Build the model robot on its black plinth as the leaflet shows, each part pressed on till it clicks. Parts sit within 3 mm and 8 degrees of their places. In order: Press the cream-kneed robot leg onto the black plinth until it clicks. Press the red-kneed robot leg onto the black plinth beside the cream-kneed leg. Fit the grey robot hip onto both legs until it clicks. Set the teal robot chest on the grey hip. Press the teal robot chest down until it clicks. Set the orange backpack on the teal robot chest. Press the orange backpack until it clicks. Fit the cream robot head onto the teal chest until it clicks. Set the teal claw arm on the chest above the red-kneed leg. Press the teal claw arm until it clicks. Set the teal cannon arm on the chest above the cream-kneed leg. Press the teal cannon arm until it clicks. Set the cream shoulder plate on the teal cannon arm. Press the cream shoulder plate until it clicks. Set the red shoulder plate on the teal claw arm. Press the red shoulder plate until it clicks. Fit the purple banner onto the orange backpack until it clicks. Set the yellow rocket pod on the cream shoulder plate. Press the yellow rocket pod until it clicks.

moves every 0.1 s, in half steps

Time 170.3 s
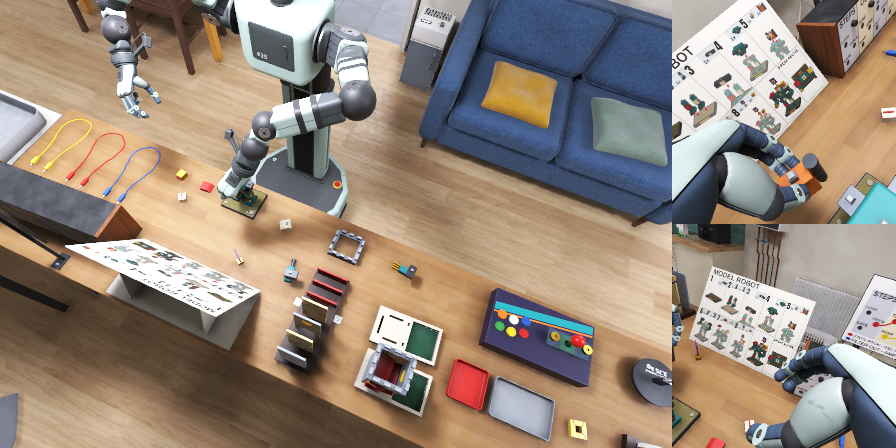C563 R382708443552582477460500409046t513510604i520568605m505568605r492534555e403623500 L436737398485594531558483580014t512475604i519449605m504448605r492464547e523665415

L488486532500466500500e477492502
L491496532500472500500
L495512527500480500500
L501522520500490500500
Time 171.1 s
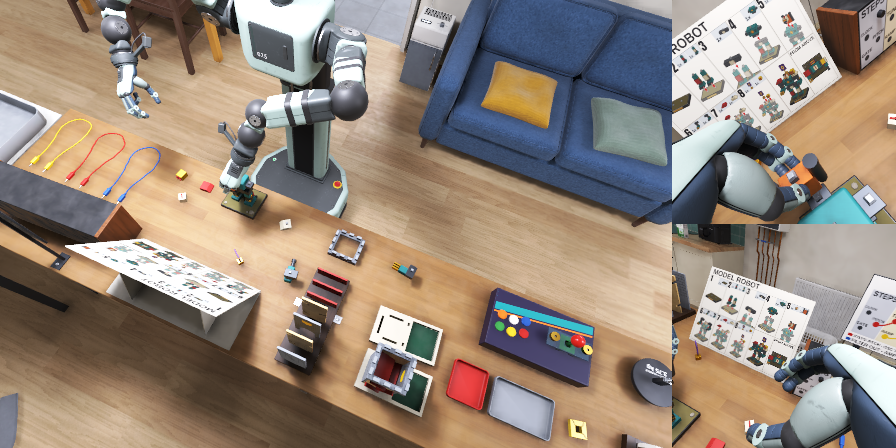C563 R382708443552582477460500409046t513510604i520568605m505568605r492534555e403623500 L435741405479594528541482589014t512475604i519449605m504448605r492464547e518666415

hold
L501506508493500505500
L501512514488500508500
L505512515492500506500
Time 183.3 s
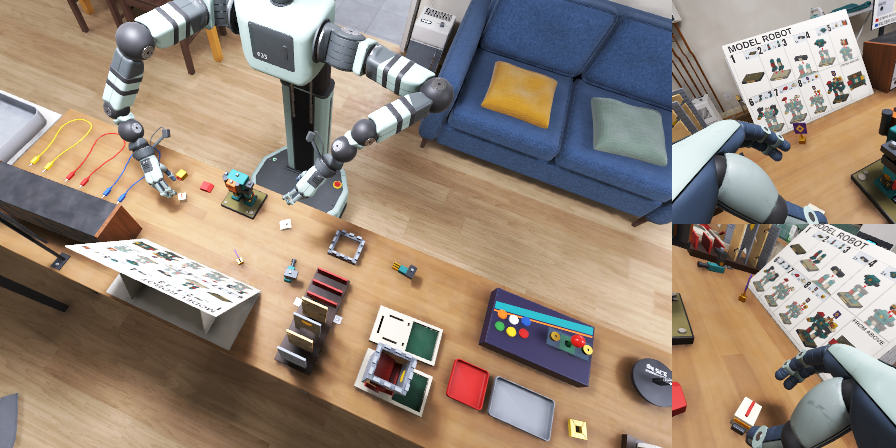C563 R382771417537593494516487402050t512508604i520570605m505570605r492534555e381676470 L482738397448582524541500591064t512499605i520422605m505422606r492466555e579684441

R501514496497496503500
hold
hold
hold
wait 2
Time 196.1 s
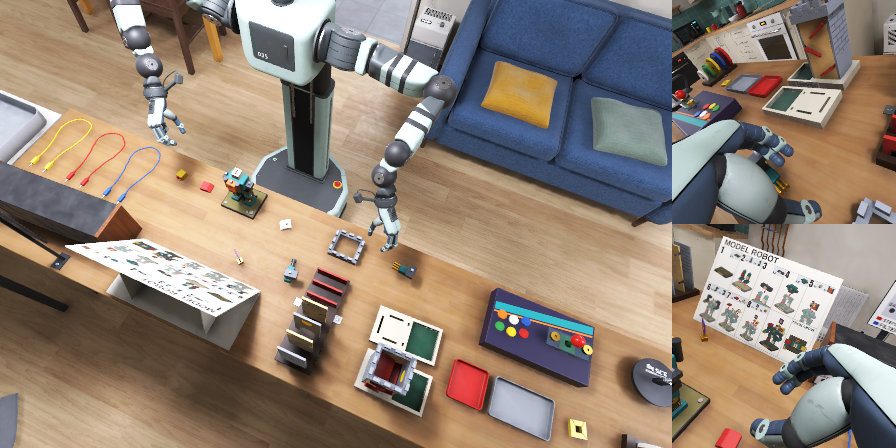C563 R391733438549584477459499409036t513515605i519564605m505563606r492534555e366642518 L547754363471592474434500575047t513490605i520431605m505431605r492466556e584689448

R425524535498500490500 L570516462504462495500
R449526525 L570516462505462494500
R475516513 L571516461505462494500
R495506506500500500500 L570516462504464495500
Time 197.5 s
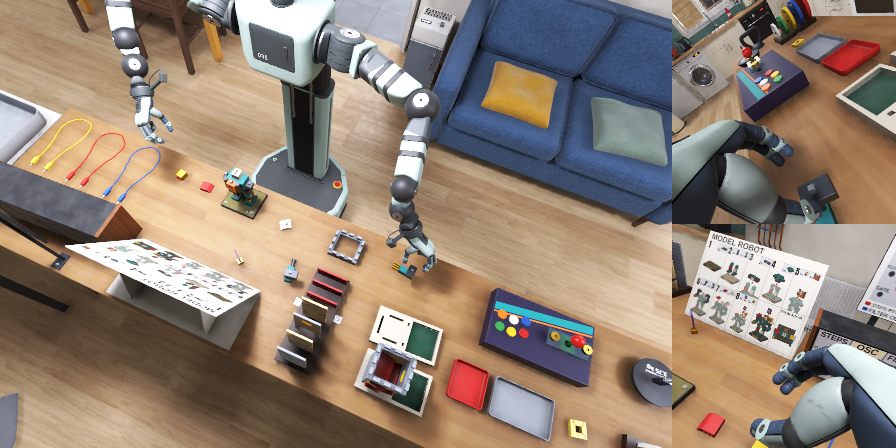C563 R382737443552582477459500409036t513515605i519564605m505563606r492534555e360650528 L574761348489595471407500536047t513490605i520431605m505431605r492466556e568685430

L500510500
L498522496
L497534495502502501500
L495538493
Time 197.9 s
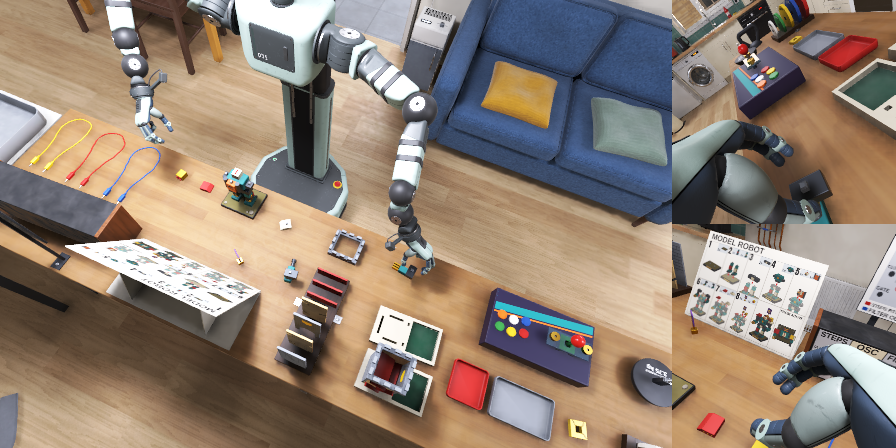C563 R382737443552582477459500409036t513515605i519564605m505563606r492534555e360650527 L573766347489595471407500536047t513490605i520431605m505431605r492466556e566686428

L497534495
L497524495
L497516497
L498512499
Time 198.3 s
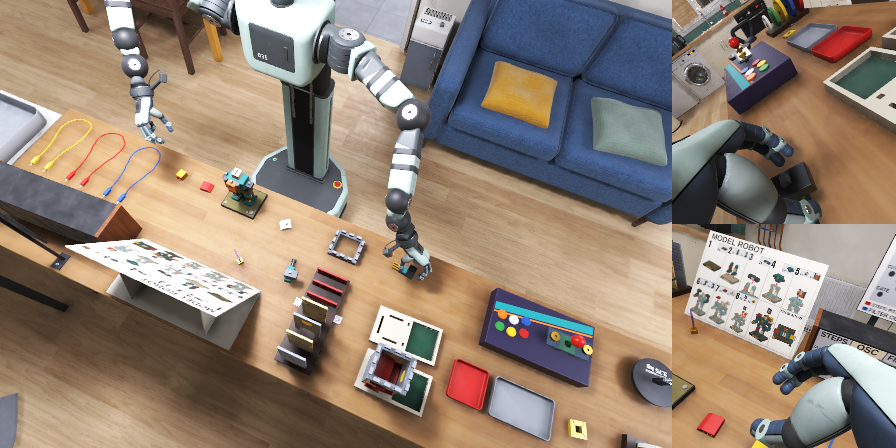C563 R382737443552582477459500409036t513515605i519564605m505563606r492534555e360650528 L572772346488595472407499537047t513490605i520431605m505431605r492466556e563689425

hold
L499500502
hold
hold
Lt500498500i500502500m500501501
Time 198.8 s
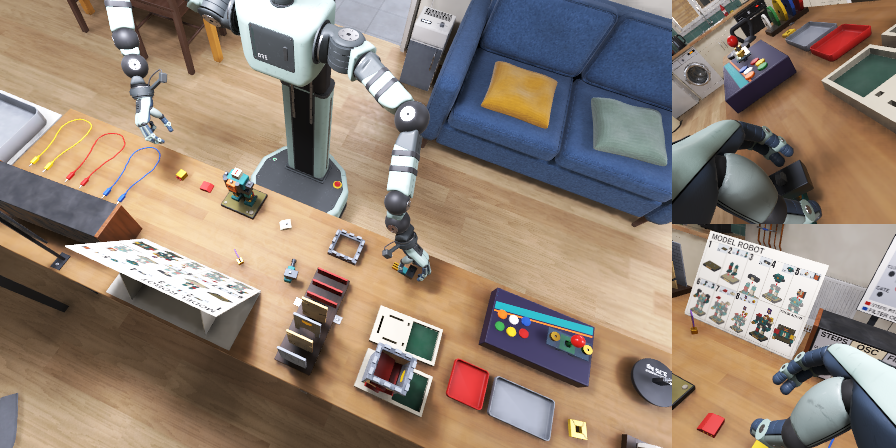C563 R382737443552582477459500409036t513515605i519564605m505563606r492534555e360650528 L573773345488595472407499537047t513490605i520431605m505431605r492466556e562690425

Lt500495500i500505500m500504501
Li500505500m500505500
Lt500496500i500505500m500505500
Lt500496500i500505500m500505500
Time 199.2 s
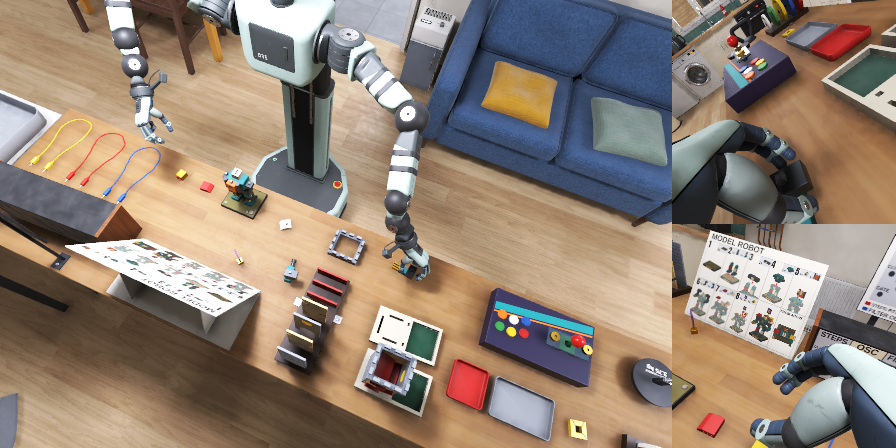C563 R382737443552582477459500409036t513515605i519564605m505563606r492534555e360650528 L573773345488595472407499537038t513486605i520436605m505436605r492466556e562690425

Lt500496500i500505500m500505500
Lt500496500i500505500m500505500
Lt500495500i500505500m500505500
Lt500495500i500506500m500505500
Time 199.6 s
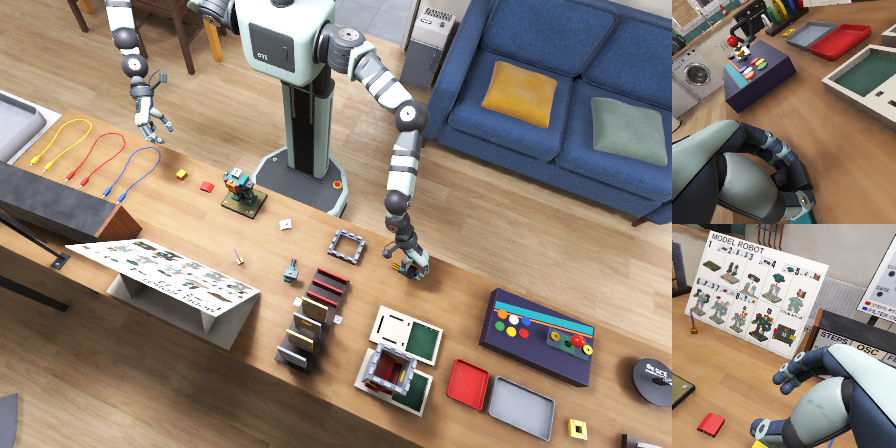C563 R382737443552582477459500409036t513515605i519564605m505563606r492534555e360650528 L573773345488595472407499537025t513481605i520443606m505442606r492466556e562690425

Lt500495500i500506500m500505500
Lt500499500i500506500m500501500
Lt500498499i500502499m500501499
Lt501488497i499504498m500505498r500500499
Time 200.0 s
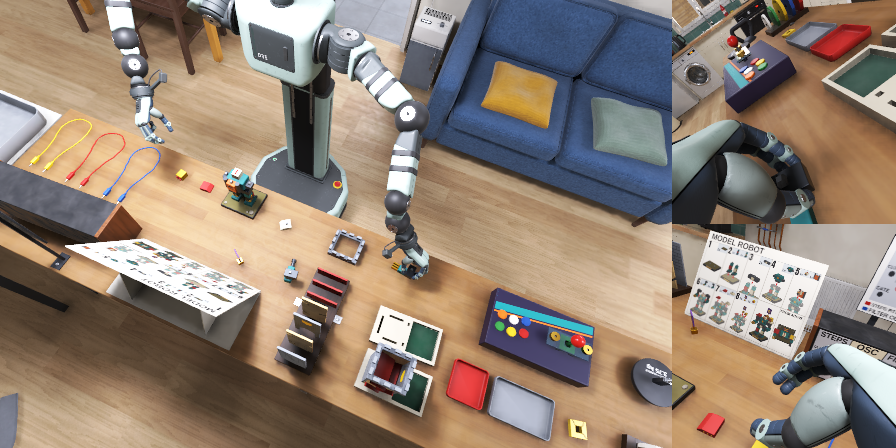C563 R382737443552582477459500409036t513515605i519564605m505563606r492534555e360650528 L573773345488595472407499537022t513480605i520447605m505444605r492466555e562690425

L500498503t502478493i498508497m500510496r500500497
L500494503t502473490i498512496m500513495
L500474503i498513496
L493452505500502500500r500500498
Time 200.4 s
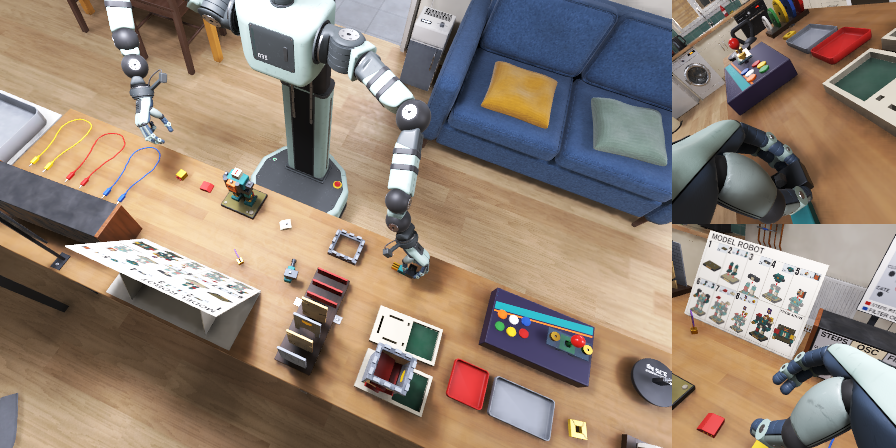C563 R382737443552582477459500409036t513515605i519564605m505563606r492534555e360650528 L572770345488595472407499537019t513477604i520447605m506445605r492466553e563689425

L466444521500512500500t502476491r500500498
L436446537500522500500r500500498
L415458546500528500500
L407472549500532500500r500500498
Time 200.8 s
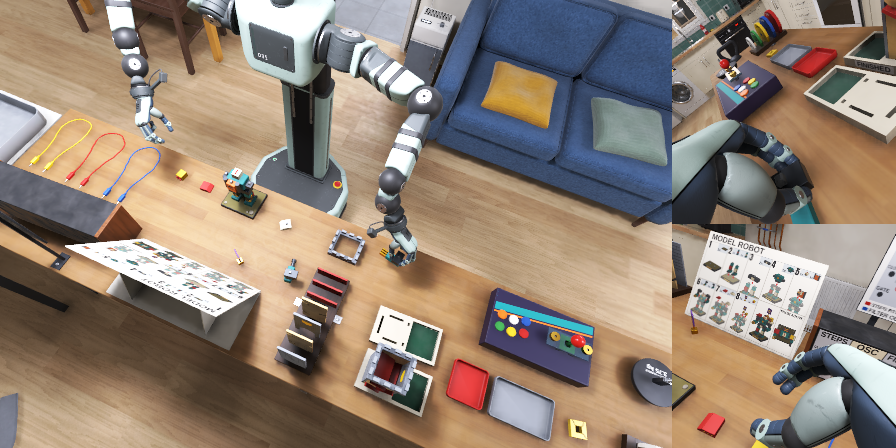C563 R382737443552582476459500409036t513515605i519564605m505563606r492534555e360650528 L558760353484595474415500552019t513477604i519447605m506445605r492466550e570683431

L404478549500534500500
L404478549500534500500e513502509
L404478549502534501500r500499498
L406480551502534501500
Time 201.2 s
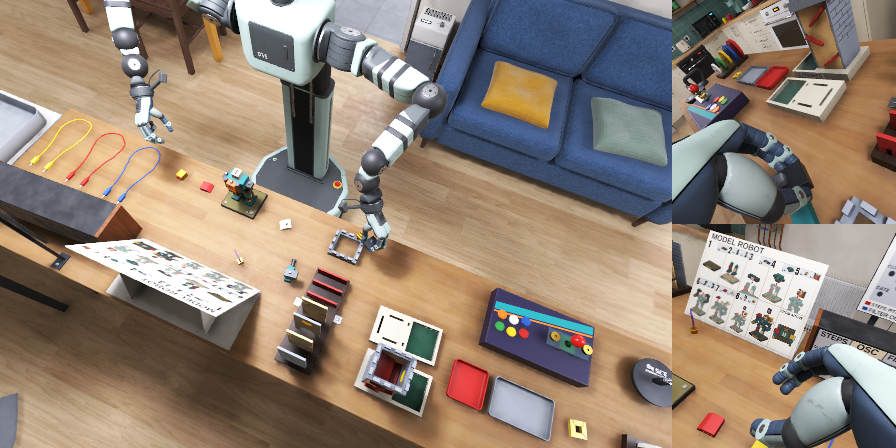C563 R382737443552582477459500409036t513515605i519564605m505563606r492534555e360649527 L537756364478595479431500572019t513477604i519447605m506445605r492465548e573683434

L404478549500532500500
L404478549500532500500
L404478549502534501500t503476491i499513495r499499499
L406478548502534501500
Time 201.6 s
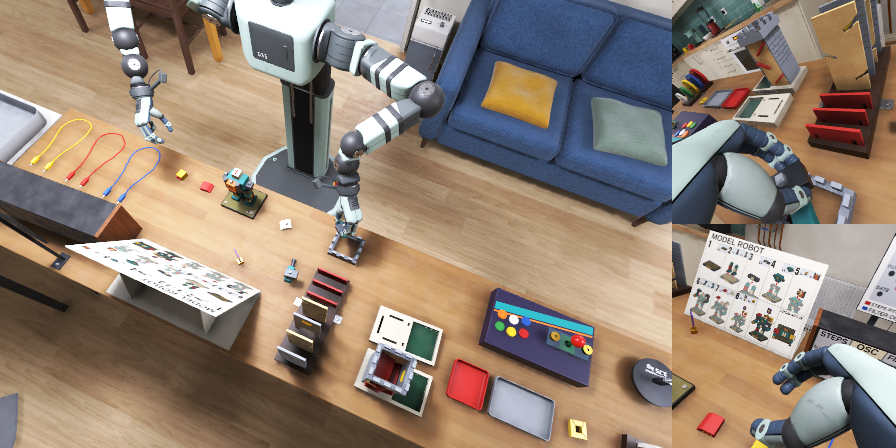C563 R382737443552582477459500409036t513515605i519564605m505563606r492534555e360650527 L516751374473595485451500587019t513477604i520447605m506445605r491465547e570680432

L407478549500534500500
L404478549500534500500
L404478549502532501500e452478469
L404478549502532501500e450482470
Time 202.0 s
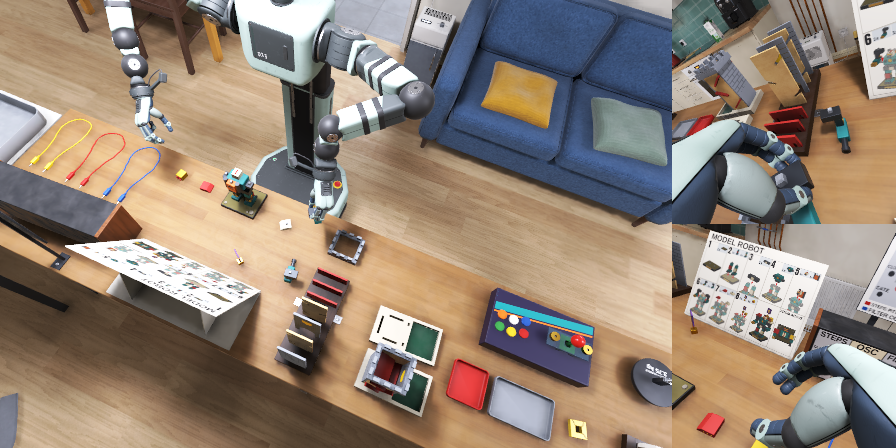C563 R382737443552582477459500409036t513515605i519564605m505563606r492534555e360649527 L497747384471595492471500596019t513477604i521447605m506445605r491464547e561675426

L407478549500534500500
L406478548500534500500
L404478549502534501500
L404476549502532501500
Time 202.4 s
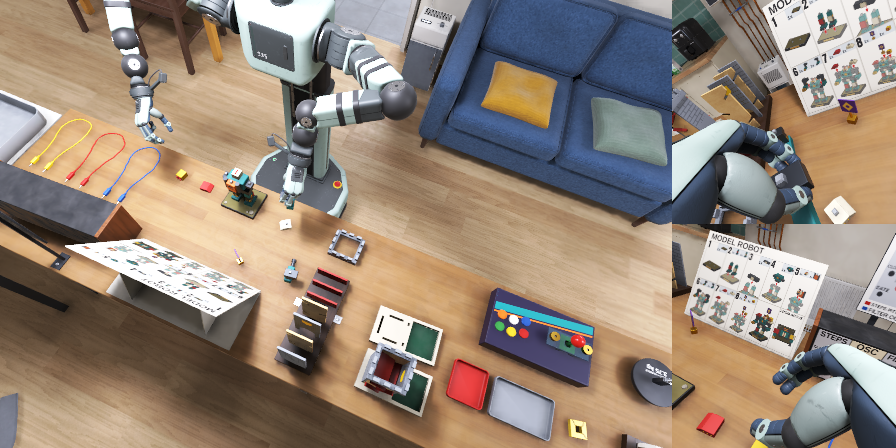C563 R382737443552582477459500409036t513515605i519564605m505563606r492534555e360649527 L476743394470595500497499600019t513477604i521447605m506445605r491464547e548669420

L407478549500532500500e432482481
L408480548500532500500e434488485
L423494540500526500500
L443508530499518502500
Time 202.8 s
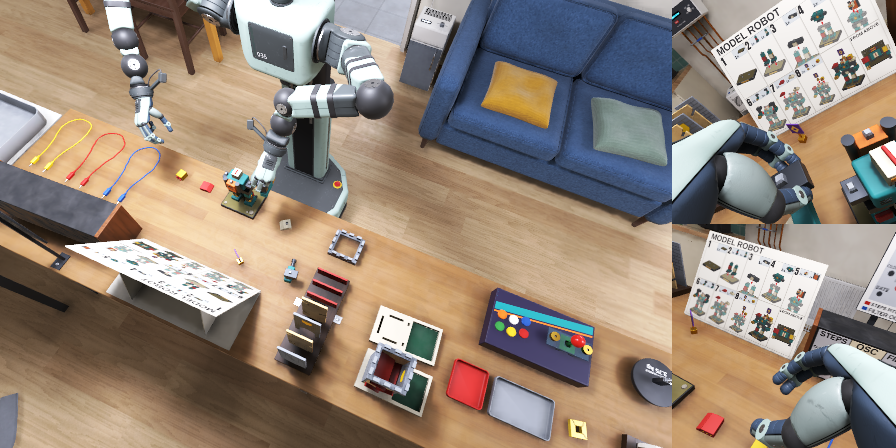C563 R382737443552582476459500409036t513515605i519564605m505563606r492534555e360650527 L456740404471595506519499598019t513477604i521447605m506445605r491464547e533666416

L467520519502510501500
L485524511
L496516505
hold
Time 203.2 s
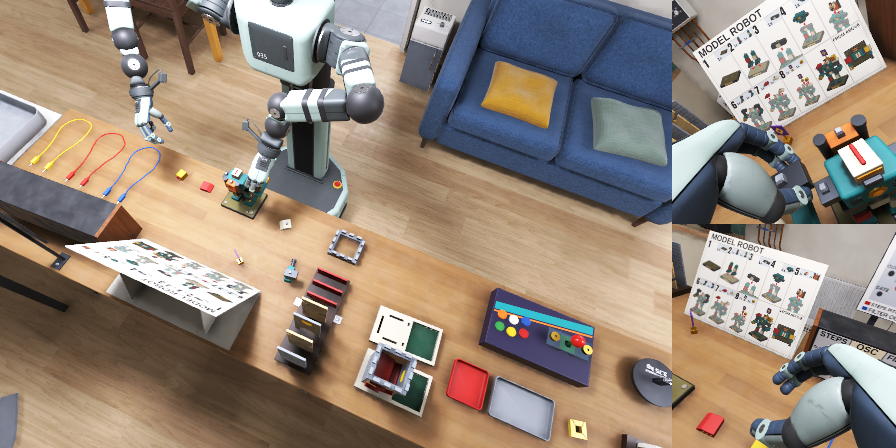C563 R382737443552582477459500409036t513515605i519564605m505563606r492534555e360650527 L451745407471595509524499597019t513477604i521447605m506445605r491464547e528668415

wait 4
L503498500
hold
hold
hold
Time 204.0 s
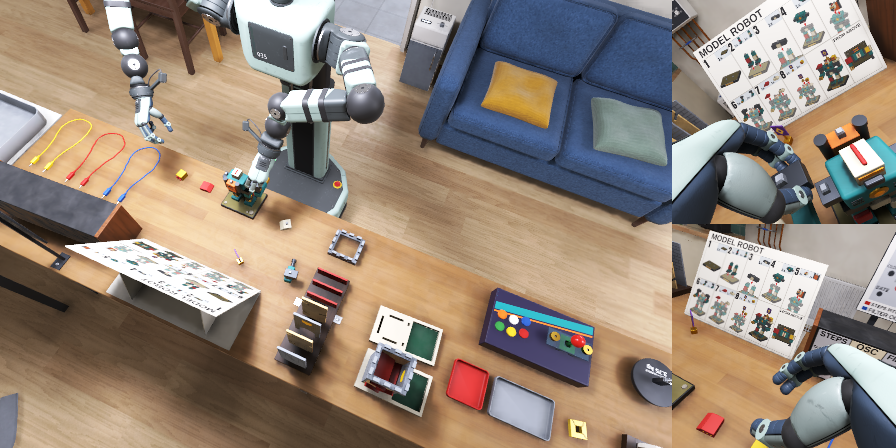C563 R382737443552582476459500409036t513515605i519564605m505563606r492534555e360650527 L451744407471595508524499597019t513477604i521447605m506445605r491464547e528668415

L498504509497504497500
L494508516494508495500t504475491
L491508516494508495500
L492508512495506496500
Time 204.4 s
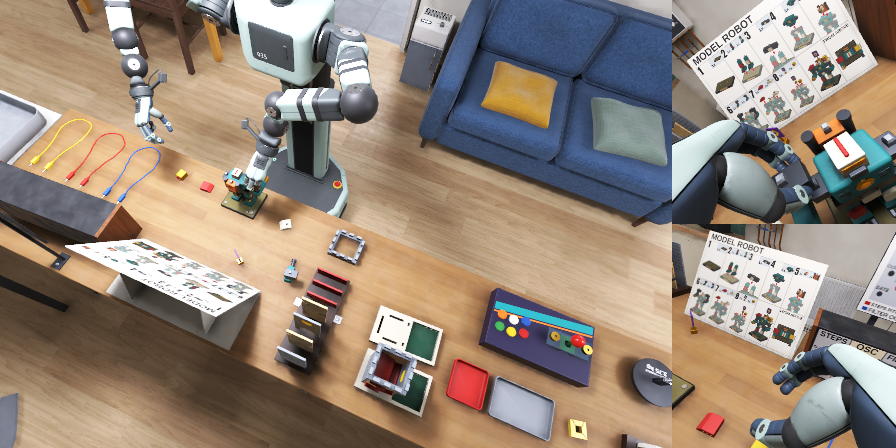C563 R382737443552582476459500409036t513515605i519564605m505563606r492534555e360650527 L449746409474596506528501596019t514477604i521447605m506446605r491464547e524668415

L496506507
L499506504
hold
hold
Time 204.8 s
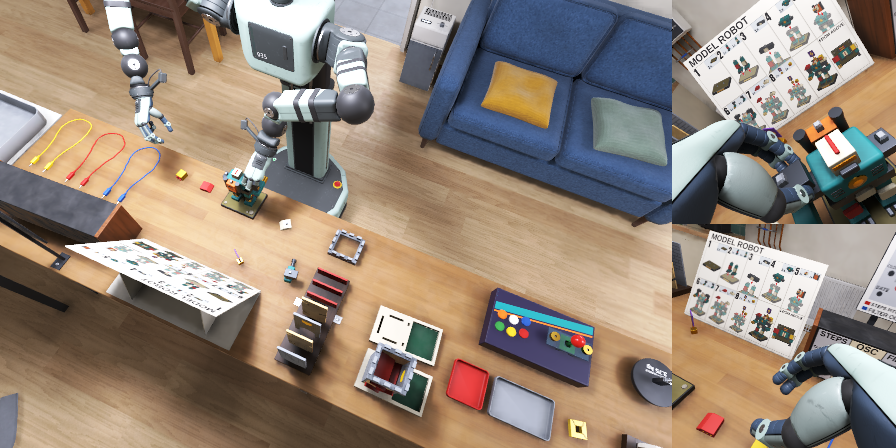C563 R382737443552582477459500409036t513515605i519564605m505563606r492534555e360650527 L449747410475597506529502596019t515477604i521447605m506446605r491464547e522668414

hold
L500498503500502500500
L500500503502508501500
L502500501502510501500
hold
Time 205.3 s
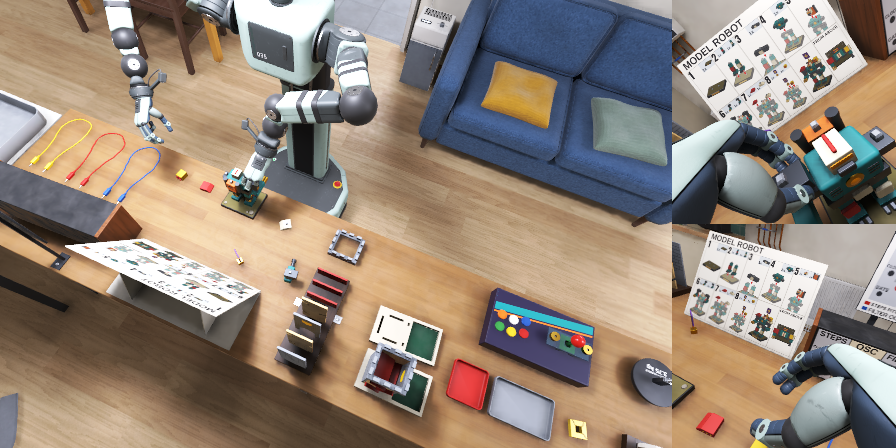C563 R382737443552582476459500409036t513515605i519564605m505563606r492534555e360650527 L448748410475596508533501594019t515477604i521447605m506446605r491464547e525669414

L503502503
L502506504
L500508503t501475491
L502508501
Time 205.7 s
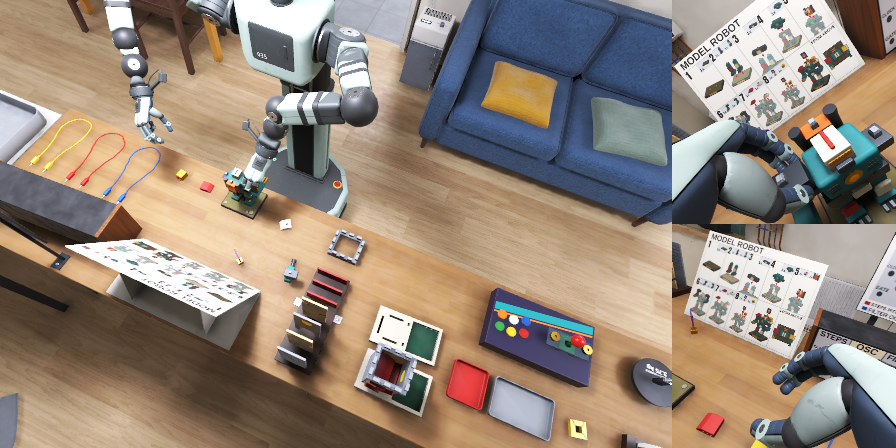C563 R382737443552582476459500409036t513515605i519564605m505563606r492534555e360650527 L448749410475596508534501594019t515477604i521447605m506446605r491464547e525670414

L503510503
L503510503
L503506503
L503504503
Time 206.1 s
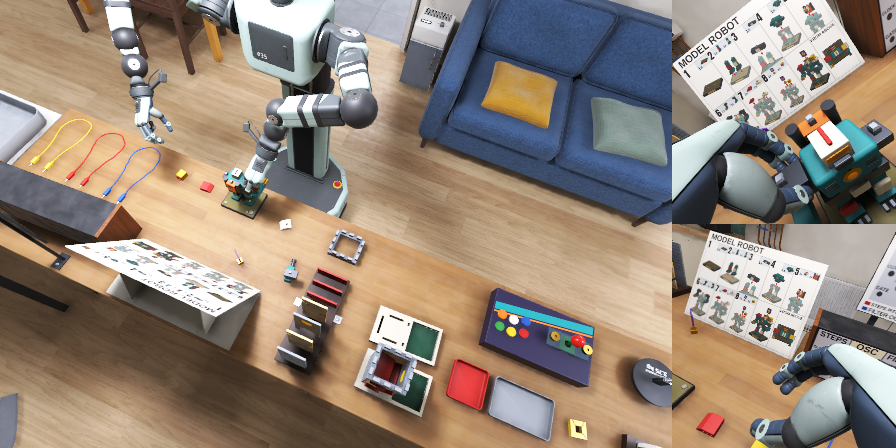C563 R382737443552582476459500409036t513515605i519564605m505563606r492534555e360650527 L448750410474596508534502594019t514477604i521447605m506446605r491464547e525671414

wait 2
L502498501500500500500
hold
L502500501
hold
L502498501
hold
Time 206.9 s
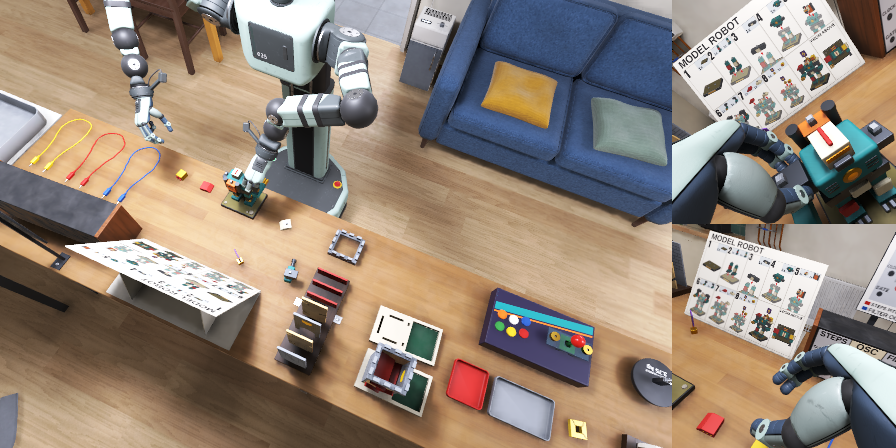C563 R382737443552582476459500409036t513515605i519564605m505563606r492534555e360650527 L448750410474596508534501594019t514477604i521447605m506446605r491464547e525671414

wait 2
L503500503t501482494i498509497m499508497
L503502503t500495499i499503499m500502499
L503504503t500501500i500499500m500499500
L503504503
Li500499500m500499500
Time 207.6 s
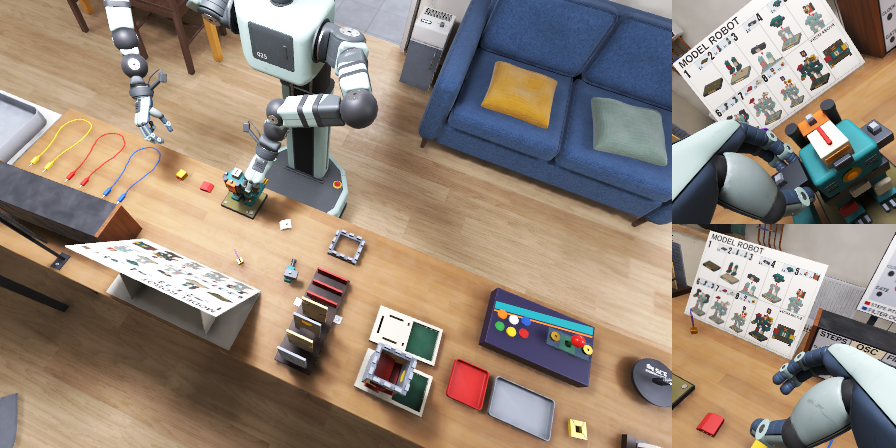C563 R382737443552582476459500409036t513515605i519564605m505563606r492534555e360650527 L448750410474596507534502594022t514479605i520446605m506444605r491464547e525671414

Lt500501500
Lt500503500i500497500m500497500
L502500501t499507500i500492500m500493500r500501503
Lt499508500i500489500m500491500r500501504
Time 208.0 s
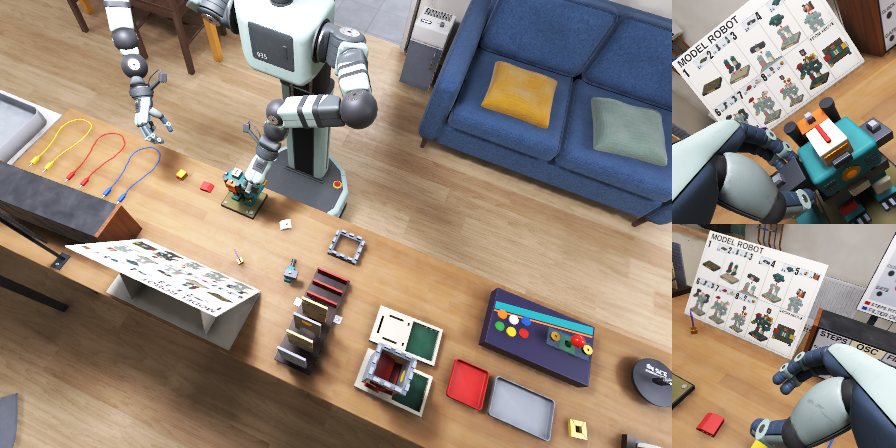C563 R382737443552582476459500409036t513515605i519564605m505563606r492534555e360650527 L448751410475596508534501594029t514482605i521442605m506441605r491464547e525671414

Lt499509500i500489500m500490500r501501504
Lt499510500i499489500m500489500r501501505
Lt500511500i499489500m500489500r500501504
Lt500509500i500492500m500491500r500501504
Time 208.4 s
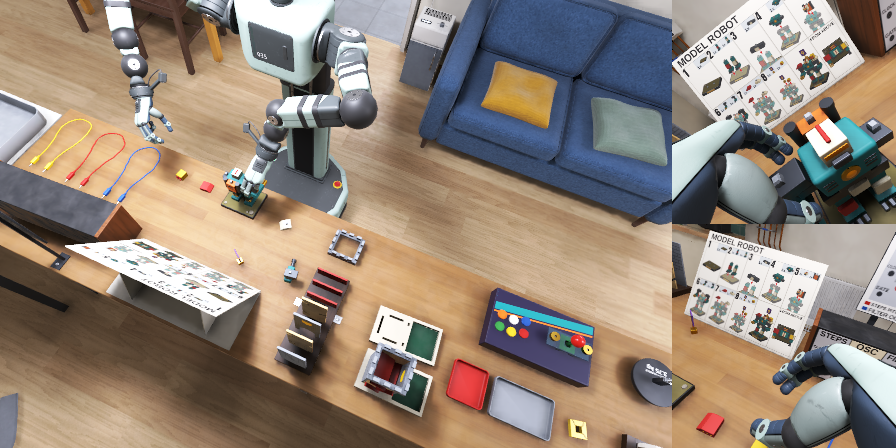C563 R382737443552582476459500409036t513515605i519564605m505563606r492534555e360650527 L448751410475596508534501594051t513492605i520429605m506429605r492466553e525671414

Lt500505500i500495500r500500502
hold
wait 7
L502496501
L502488501
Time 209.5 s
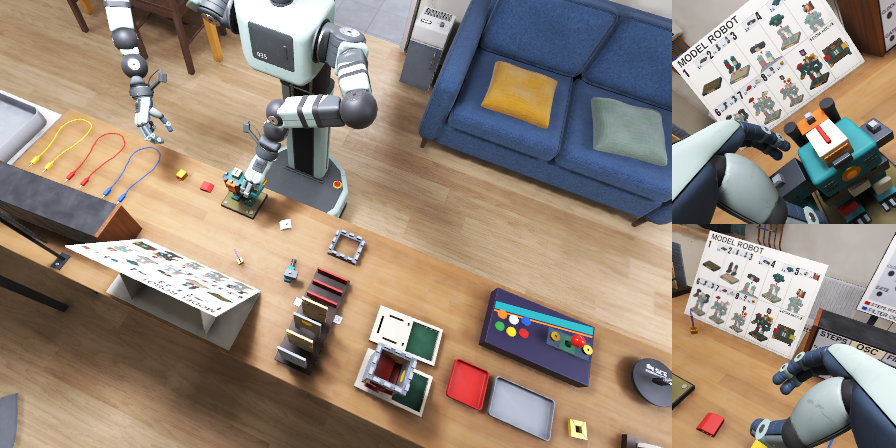C563 R382737443552582476459500409036t513515605i519564605m505563606r492534555e360650527 L448751410474596508534501594065t513499605i520422606m506422605r492466555e525671414

L503480503
L503468503
L500462497
L491472479500500497500
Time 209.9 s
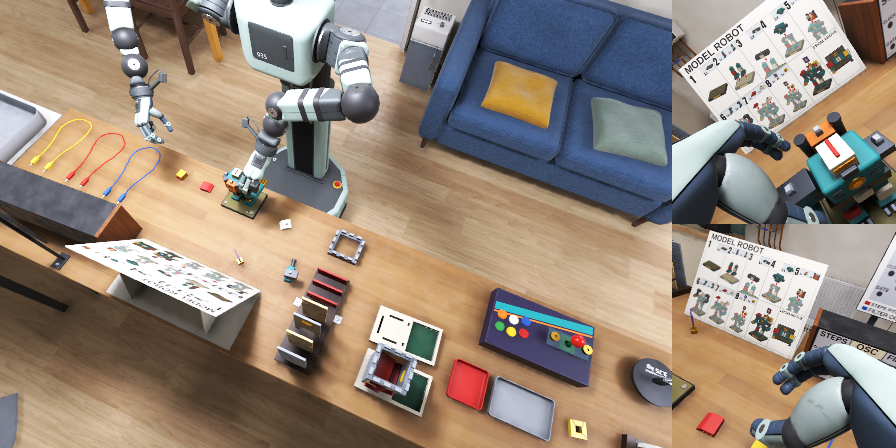C563 R382737443552582476459500409036t513515605i519564605m505563606r492534555e360650527 L448745410474596508534502594065t513499605i520422606m506422605r492466555e525667415

L485486463501500496500
L482498460501500496500
L485506466501500496500
L494512479
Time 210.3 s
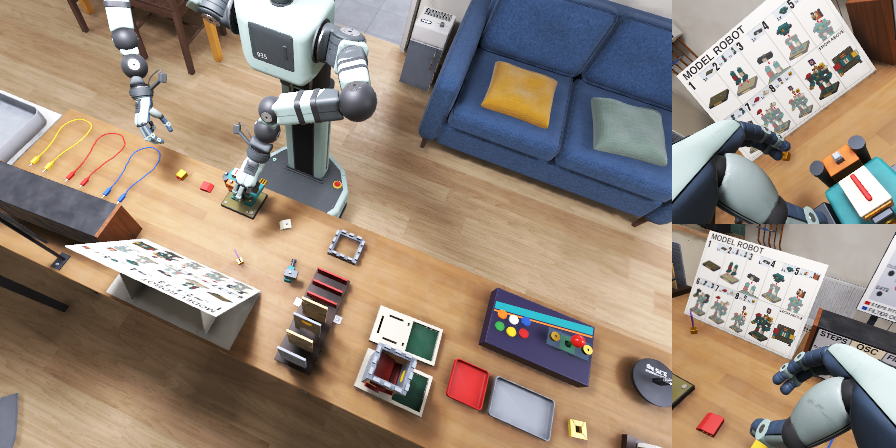C563 R382737443552582477459500409036t513515605i519564605m505563606r492534555e360650527 L444744402478597508534500594065t513499605i520422606m506422605r492466555e523667415

L501514493
L503510500
hold
hold
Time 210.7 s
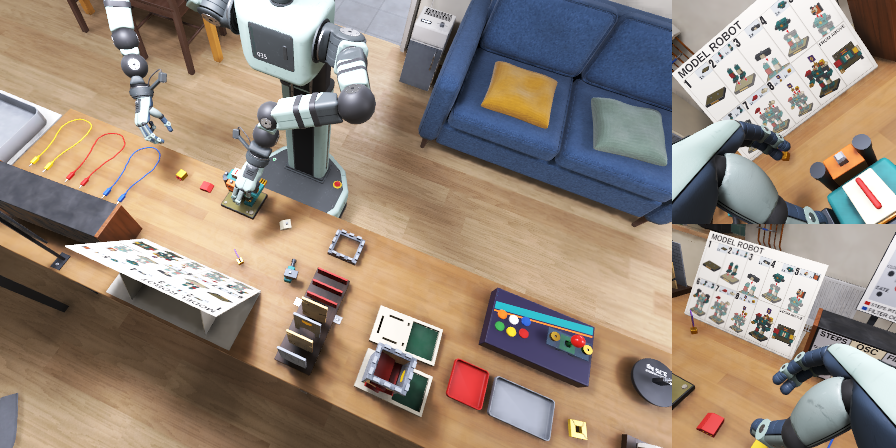C563 R382737443552582476459500409036t513515605i519564605m505563606r492534555e360650527 L444746401478597508534500594065t513499605i520422606m506422605r492466555e523668414

hold
L503498503
L506496502500500503500
L507498501
L504504501
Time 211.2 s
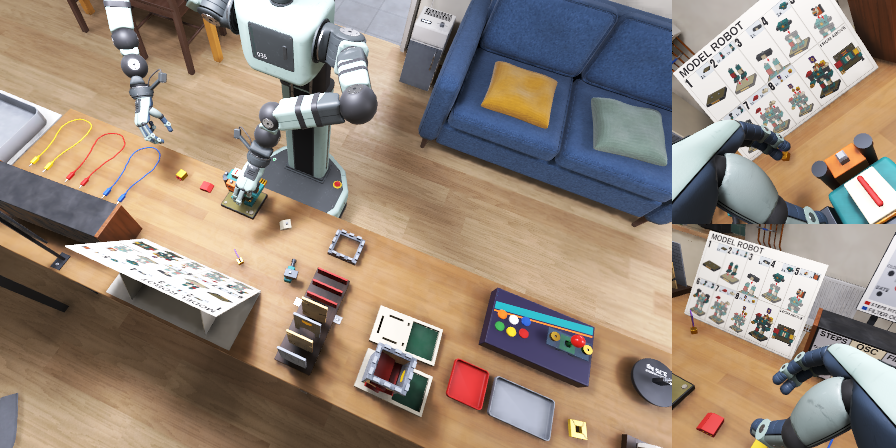C563 R382737443552582476459500409036t513515605i519564605m505563606r492534555e360650527 L445746401477597508534500594065t513499605i520422606m506422605r492466555e524668414

L502508501e498516496
L502508501
L503510503
L502498501
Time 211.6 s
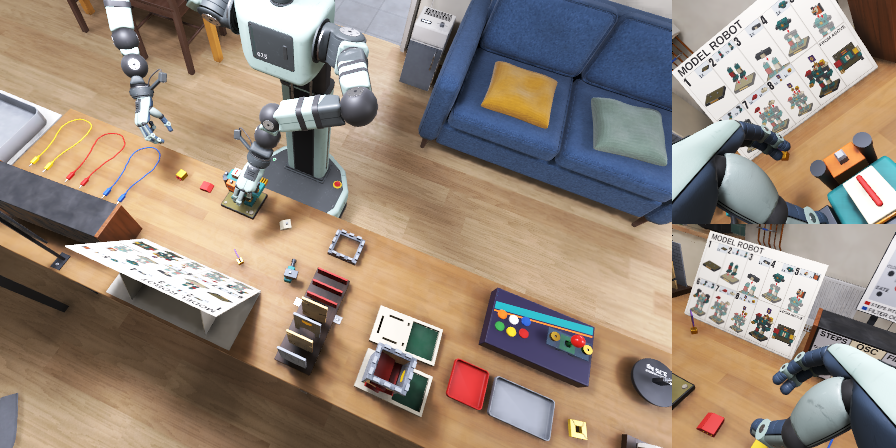C563 R382737443552582476459500409036t513515605i519564605m505563606r492534555e360650527 L445746401477597509534499594065t513499605i520422606m506422605r492466555e524670414

hold
hold
hold
hold
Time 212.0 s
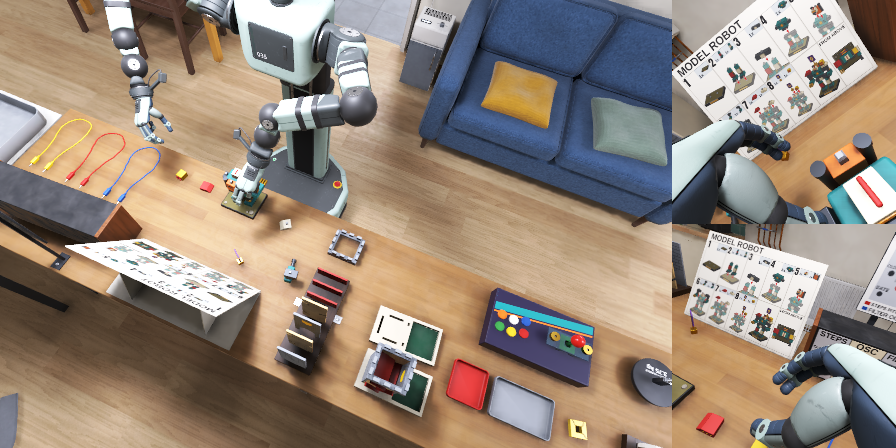C563 R382737443552582476459500409036t513515605i519564605m505563606r492534555e360650527 L444746400477597509534500594065t513499605i520422606m506422605r492466555e524669414

hold
L503504503
L503508503
L503512503
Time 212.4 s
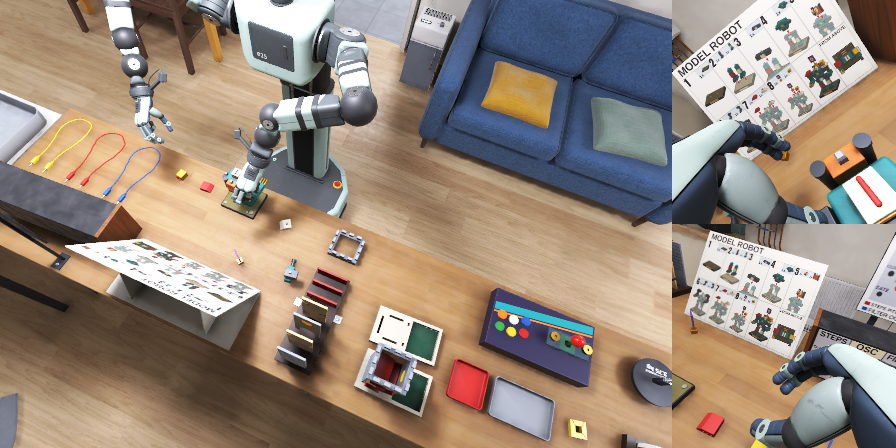C563 R382737443552582476459500409036t513515605i519564605m505563606r492534555e360650527 L444746400477597508534500594064t513499605i520422606m506422605r492466555e524670414

L503514503
L503518503
L503522503
L503526505t499499500
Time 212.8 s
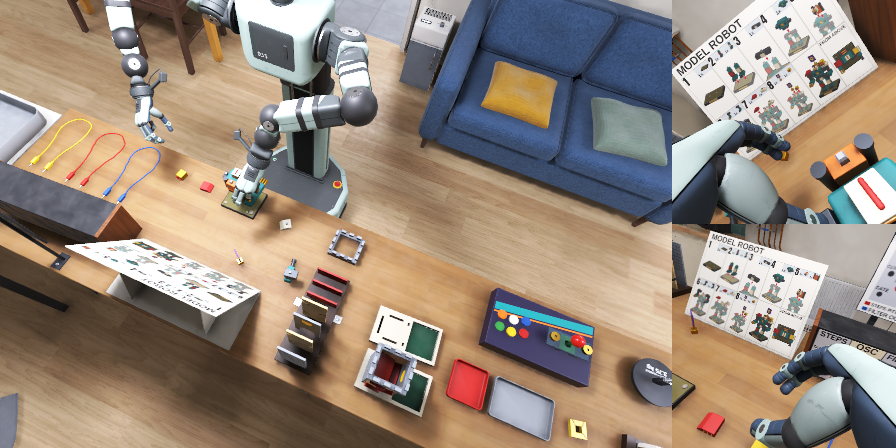C563 R382737443552582476459500409036t513515605i519564605m505563606r492534555e360650527 L444747400477597509534499594066t513501604i520422606m506422605r492466555e524670414

L503528505t499498500
Lt499497500
hold
L505526507
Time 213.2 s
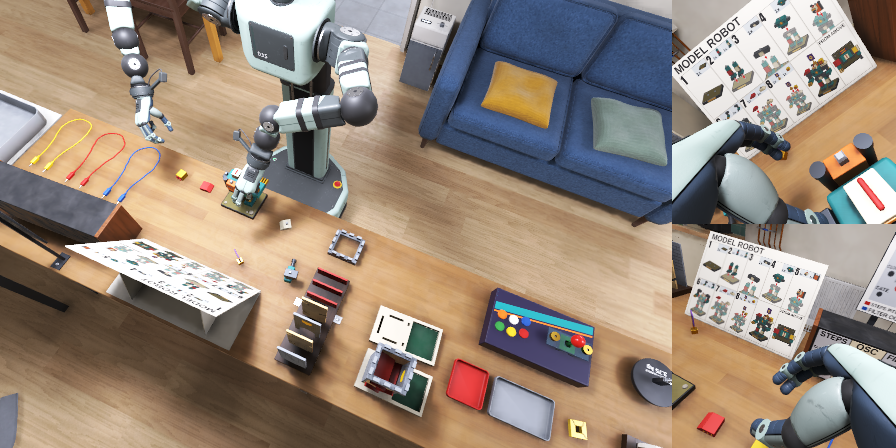C563 R382737443552582476459500409036t513515605i519564605m505563606r492534555e360650527 L444747400477597510534498594066t513500604i520422606m506422605r492466555e524670414

Lt499497501
L503524505t499497501
L505512507t499496501
L505496507
L505486504
